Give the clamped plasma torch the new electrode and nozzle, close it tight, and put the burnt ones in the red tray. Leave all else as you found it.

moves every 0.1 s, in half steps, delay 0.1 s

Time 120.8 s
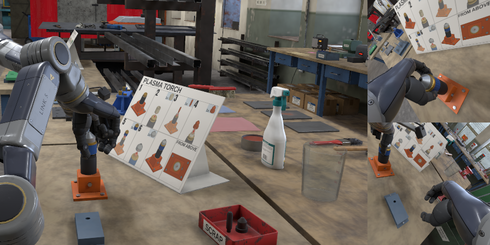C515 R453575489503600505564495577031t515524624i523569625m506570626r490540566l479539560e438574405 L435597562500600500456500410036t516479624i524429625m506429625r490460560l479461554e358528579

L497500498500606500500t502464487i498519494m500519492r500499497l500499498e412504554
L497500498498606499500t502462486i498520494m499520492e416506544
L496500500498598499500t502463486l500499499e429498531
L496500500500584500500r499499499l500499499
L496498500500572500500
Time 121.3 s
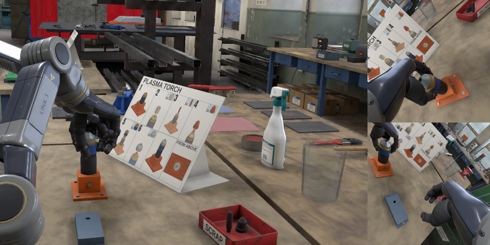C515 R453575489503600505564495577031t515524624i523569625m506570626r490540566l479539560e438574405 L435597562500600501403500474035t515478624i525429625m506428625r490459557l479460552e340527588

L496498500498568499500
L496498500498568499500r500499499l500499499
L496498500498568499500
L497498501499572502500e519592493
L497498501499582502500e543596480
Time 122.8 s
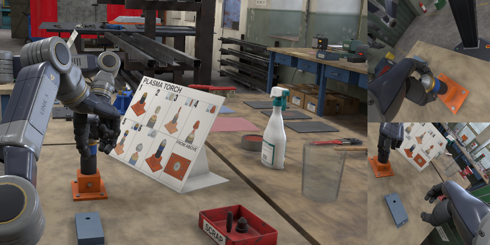C515 R453575489503600505564495577031t515524624i523569625m506570626r490540566l479539560e438574405 L435597562500600499517501598040t515482624i525426625m505426625r490457556l478458551e370546569

Lt500507500i500493500m500493500r500502502l500501501
Lt500505500i499495500m501495500r500502506l501502505
Lt500502500m501498500r500500505l500502504
L498500499503474499500r500500503l501502504
L496500500501438498500r500500502l501501504e431518565
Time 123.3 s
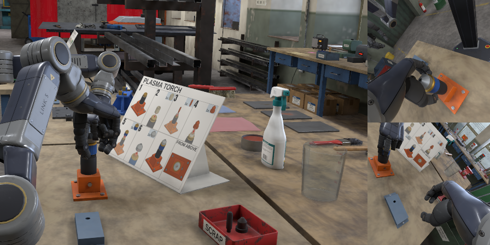C515 R454575489503600505564495577031t515524624i523569625m506570626r490540566l479539560e438574405 L435597562500600501510499599051t515487624i524421625m506420626r490459561l478461555e367547572

L494498501498416499500r500500502l501500504
R494498501498500499500 L494498501498402499500r500500502e400522565
L496498500498398499500r500500502
L497498498499400497500r500500502l500500501e412502542
L498498496499404497500
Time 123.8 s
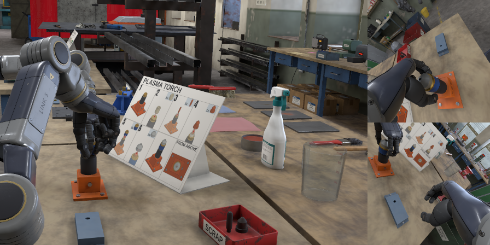C515 R453575489503600504564495577031t515524624i523569625m506570626r490540566l479539560e438574405 L434597562500600501430499571051t515486624i524421625m506421626r490459565l479461559e342551588

L498496499499414497500r500501501e451466521
L498498499498422499500r500501501
L498498499498424499500
L498498496498424499500e502468501
L497498498498424499500
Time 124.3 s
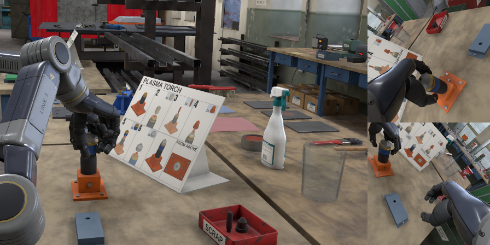C515 R453575489503600504564495577031t515524624i523569625m506570626r490540566l479539560e438574405 L434597562500600500400500504051t515486624i524421625m506421626r490460566l479461560e335541591

L498500499500420500500
L500498500500414500500
L501498498500408500500e566482473
L498500499500402500500
L498498499500396500500e589498452
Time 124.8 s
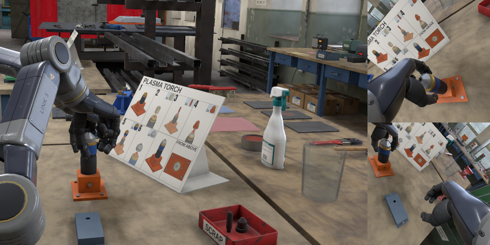C515 R453575489503600504564495577031t515524624i523569625m506570626r490540566l479539560e438574405 L434597562500600500429500430051t515486624i524421625m506421626r490460566l479461560e349536586

L498500499500394500500
R497498501 L498500499501394503500t500495500i500505500m500505500e587512436
L497500498499394502500
L495500497499406502500t500495500i500505500m500505500e565516437
L494502499501446503500t500496500i500505500m500505500
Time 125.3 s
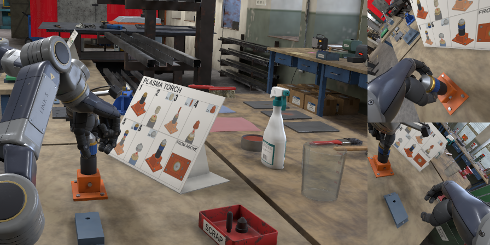C515 R454575489503600504564495577031t515524624i523569625m506570626r490540566l479539560e438573405 L435597562501600500517500401042t515482624i524425625m506426626r490460566l479461560e369539570

Lt500496500i500505500m500505500
Lt501499500i500501500m500502499
Lt502483497i499507498m500508497r500500498l500500499
Lt503468490i498514496m499514494r500500497l500500497
L497498498500512500500t504459485i498519495m499518493r500500497l501500497
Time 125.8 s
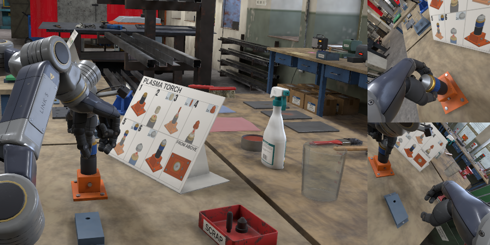C515 R453575489503600504564495577031t515524624i523569625m506570626r490540566l479539560e438573405 L435597562500600500524500403037t515481624i524428625m506428625r490460565l479461559e371539569

L497498501500548500500m499518493r500500497
L496498502498582499500i497521494m500520493r500500497l501499498e446486553
L496498502498596499500t503470491i498517496m500516495r500500497l500500498
L497498501500600500500t503471491i498516496m500515495r500500497l500500498e425482557
L497498501500600500500t503467489i498517496m500516495r500499497l500500498
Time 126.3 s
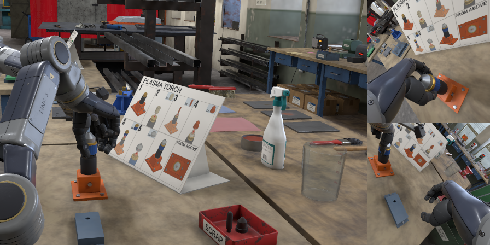C515 R453575489503600504564495577031t515524624i523569625m506570626r490540566l479539560e438574405 L435597562500600500455500411035t515479624i524429625m506429625r490460560l479460555e357536581

L497498498500598500500t503463486i497519494m500518493l500499498e419500546
L497500498500598500500t503460485i497521494m499519493r500499498l500499498
L497500498498596499500t503461485l500499498e429512531
L497498498498586499500r500499499e448502519
L496498500498578499500l500499499
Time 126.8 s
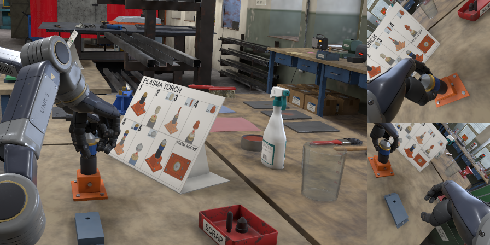C515 R453575489503600504564495577031t515524624i523569625m506570626r490540566l479539560e438574405 L435597562500600501402500479035t515478624i523428625m505429625r490459557l478459552e338537590

L496498500498574499500e478530510
L497498498498572499500t502462485m501520492r499499499
L497498498500572500500
L497498498500578500500t502463486m500519493r499499499
L497498498499584502500i498521494
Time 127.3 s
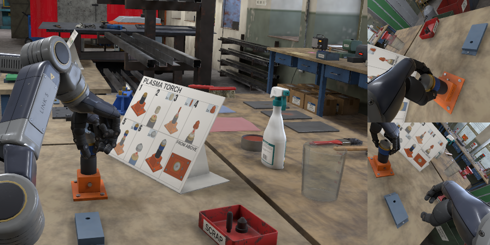C515 R453575489503600504564495577031t515524624i523569625m506570626r490540566l479539560e438573405 L435597562501600501412500547035t515478624i523428625m506429625r490457556l478458551e336547591

L497498498499590502500t501465487i498520494m500518493
L496500500500596500500t501463486i498521494m500519493
L494500499500598500500t500462485i498522493
L494500499502600501500
L494498499502592501500t496462485
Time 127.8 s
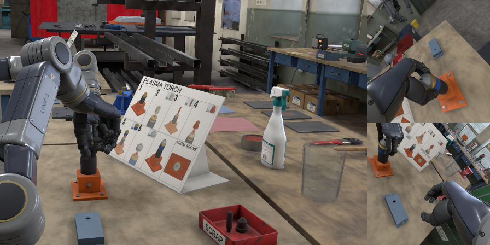C515 R454575489503600504564495577031t515524624i523569625m506570626r490540566l479539560e438573405 L435597562501600500479500598034t522478624i521427625m504431625r489457556l478458551e357550580

L491498499502576501500
L488498500502552501500t488462485i500523493m502515494
L486498500502526501500
Lt483462484i501524493m502513494
hold
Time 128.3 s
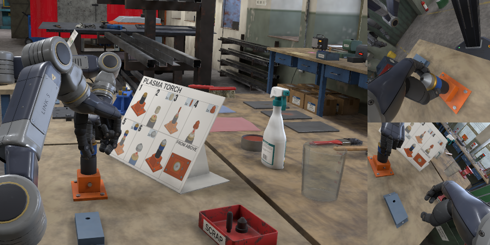C515 R454575489503600504564495577031t515524624i523569625m506570626r490540566l479539560e438573405 L436597561501600499515501599033t526478624i521427625m504434625r489457556l478458551e369547570

hold
Lt492480495i499512497m501507497
Lt501500500i498500500m500501500
Lt501502500i498498500m500499500
Lt500503500i499497500m501497500
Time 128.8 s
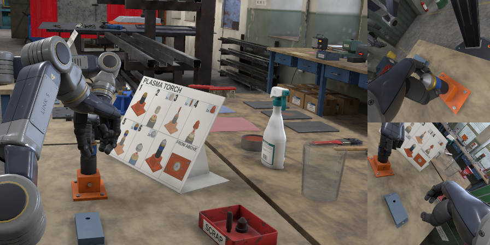C515 R454575489503600504564495577031t515524624i523569625m506570626r490540566l479539560e438573405 L435597561501600499516501599036t527480624i522426625m503432625r489457556l478458551e369547570

Lt500503500i499496500m501497500
Lt497507500i500492500m501491500r500501502l500501501
Lt493510500i501489500m502485499r501503503l500500503
Lt492508500i501493500m503486499r500502506l500501504
Lt493504500i501498500m502494500r500501504l501503504
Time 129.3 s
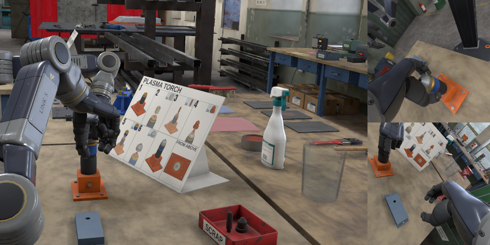C515 R453575489503600504564495577031t515524624i523569625m506570626r490540566l479539560e438573405 L435597562500600500517500598060t520490624i523415626m505416625r490460559l478459554e370547569

Lt495501500i501501500r500500503l501502505
L496484500500492500500r500500502
L496458500500478500500m500501500r500500502e477480526
L496436500501464498500r500500502l500500502
L493422500500456500500r500500502
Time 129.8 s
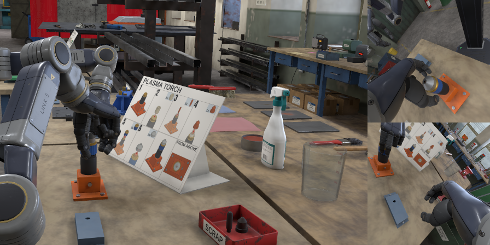C515 R453575489503600504564495577031t515524624i523569625m506570626r490540566l479539560e438574405 L435589562500600500502500600060t516491624i524416626m506415625r490460564l478461559e365543575

L485418512498450499500t499501500i500499500m500499500r500500502
L471428531500444500500
L454446554500442500500t500502500i500498500m500498500e412482554
L442462570498444499500i500498500e405488549
L435474577498446499500t500503500i500497500m500497500e404494541
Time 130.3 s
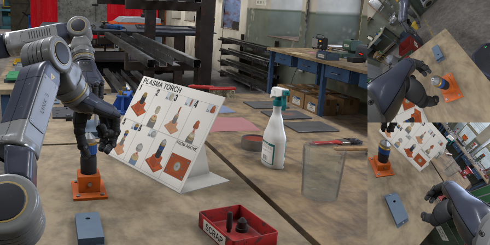C515 R454575489503600504564495577031t515524624i523569625m506570626r490540566l479539560e438573405 L428573570500600501458499591063t515492624i524414626m506414625r490460566l478461560e349539586

L436476580498448499500e405494531
L445478569500454500500t500503500i500498500m500498500
L457484551500466500500
L472490530500478500500
L488496511
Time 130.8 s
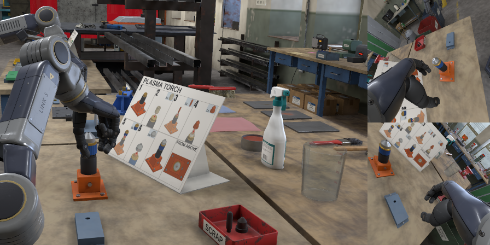C515 R453575489503600504564495577031t515524624i523569625m506570626r490540566l479539560e438574405 L414568588501600500425500566069t515496624i524411626m506411625r490460566l478461560e325538593

hold
hold
L498498499
hold
hold
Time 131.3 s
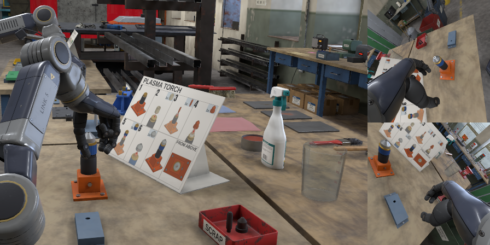C515 R453575489503600504564495577031t515524624i523569625m506570626r490540566l479539560e438573405 L413568589500600500424500564070t515496624i524411626m506411625r490460566l478461560e323538594

hold
hold
hold
hold
hold
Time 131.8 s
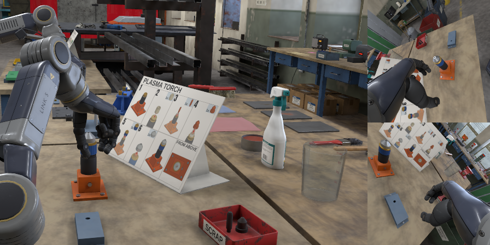C515 R453575489503600504564495577031t515524624i523569625m506570626r490540566l479539560e438573405 L413567589500600500424500565070t515496624i524411626m506411625r490460566l478461560e323537594

done
